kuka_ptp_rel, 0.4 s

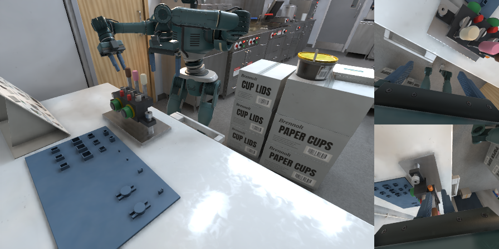R joints 90 49 -80 95 -73 70 150, 517 -139 208, 15 54 -83, -96 26 0, 23. L joints 108 25 -95 80 -75 95 -125, 515 110 234, 0 0 -100, 0 -100 0, 110. Torso joints 409. Base. Camera 1174 547 498, -74 -37 -56, -46 89 2

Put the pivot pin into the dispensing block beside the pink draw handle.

R: PTP_REL {A1 0.71, A2 2.12, A3 0.69, A4 2.26, A5 0.76, A6 0.98, A7 0.62}
L: PTP_REL {A1 0.03, A2 0.00, A3 0.01, A4 0.07, A5 0.01, A6 0.01, A7 0.07}
